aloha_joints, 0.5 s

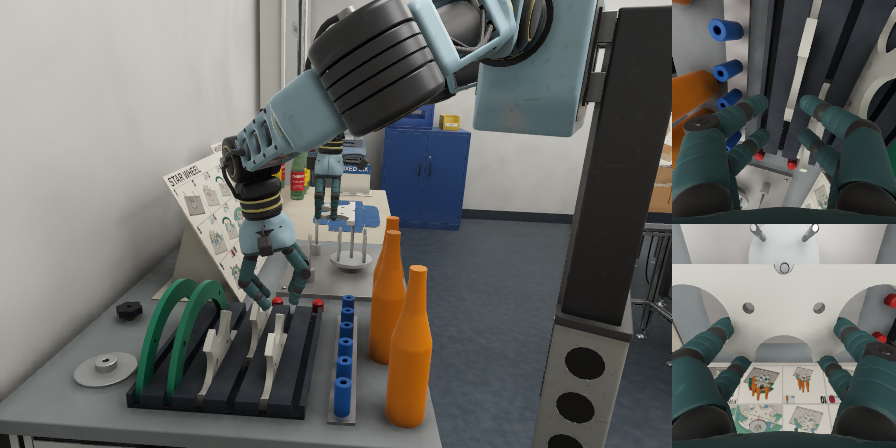R joints 72 22 -95 84 -106 76 127, 476 -53 142, 1 1 -100, -47 88 1, 84, tips 20 -50 132, 19 50 133, -19 41 133, -19 -40 133. L joints 5 76 -35 113 75 -72 -113, 326 338 108, -12 -13 -98, 78 60 -18, 27, tips 19 22 131, 19 -22 131, -19 -22 131, -19 22 131. Torso joints 856. Base. Camera -78 879 426, 47 -83 -29, -86 -50 4
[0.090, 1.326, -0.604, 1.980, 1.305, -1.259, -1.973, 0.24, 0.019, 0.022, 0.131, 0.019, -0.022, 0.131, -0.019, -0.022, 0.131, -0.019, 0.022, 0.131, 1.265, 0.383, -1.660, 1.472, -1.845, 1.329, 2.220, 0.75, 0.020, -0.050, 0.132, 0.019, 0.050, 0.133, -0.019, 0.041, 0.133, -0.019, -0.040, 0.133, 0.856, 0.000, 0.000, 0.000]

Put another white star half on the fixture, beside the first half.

[0.005, 1.442, -0.647, 2.093, 1.098, -1.101, -1.988, 0.25, 0.019, 0.022, 0.131, 0.019, -0.022, 0.131, -0.019, -0.022, 0.131, -0.019, 0.022, 0.131, 1.265, 0.382, -1.660, 1.470, -1.844, 1.330, 2.219, 0.62, 0.017, -0.028, 0.132, 0.022, 0.018, 0.130, -0.015, 0.025, 0.132, -0.015, -0.025, 0.131, 0.856, 0.000, 0.000, 0.000]
